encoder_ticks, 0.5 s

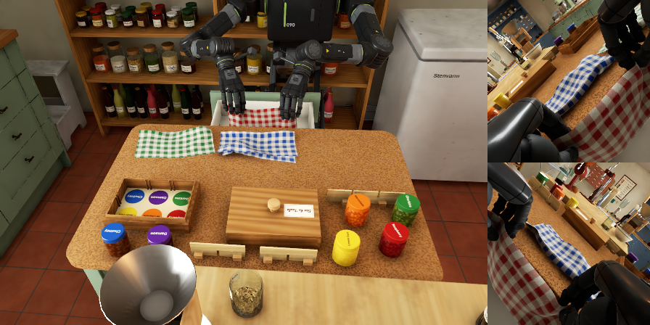R joints 70 42 -47 92 53 -61 18, 655 -207 894, 24 9 -97, 90 34 26, 0, tips 15 45 122, 24 56 125, 5 55 125, -13 50 122, -28 52 109. L joints 83 12 -70 80 35 -65 47, 658 -48 881, 25 -9 -96, -90 34 -26, 0, tips 15 -45 122, 19 -58 126, 3 -57 125, -13 -51 122, -27 -53 109. Torso joints 191. Base. Camera 1715 -55 1590, -75 -10 -66, -11 99 -3
2840,2531,1509,3098,2653,1350,2251,0,15,45,122,24,56,125,5,55,125,-13,50,122,-28,52,109,2987,2187,1257,2962,2442,1309,2578,0,15,-45,122,19,-58,126,3,-57,125,-13,-51,122,-27,-53,109,191,0,0,2048

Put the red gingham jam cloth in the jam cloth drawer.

2791,2539,1513,3122,2592,1405,2292,0,19,69,110,20,40,118,5,48,121,-13,50,122,-28,52,109,2952,2199,1232,2981,2369,1347,2637,0,19,-67,110,20,-40,118,4,-49,122,-13,-51,122,-27,-53,109,191,0,0,2048
